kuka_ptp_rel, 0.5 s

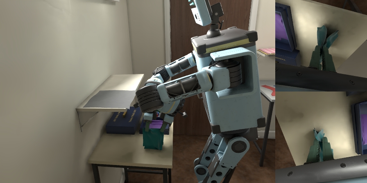R joints 78 2 -94 88 -124 87 89, 396 65 123, 17 -3 -98, -1 -100 3, 9. L joints 92 21 -123 130 -145 77 -57, 306 65 122, 39 -10 -92, 4 100 -9, 8. Torso joints 500. Base. Camera 230 1091 751, 18 -92 -35, -98 -17 -8

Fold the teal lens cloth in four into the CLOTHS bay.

R: PTP_REL {A1 0.85, A2 0.57, A3 0.35, A4 1.97, A5 -0.02, A6 1.23, A7 1.03}
R: GRIP(7.4)
L: PTP_REL {A1 1.00, A2 0.22, A3 0.69, A4 1.56, A5 -0.05, A6 0.68, A7 0.06}
L: GRIP(6.2)
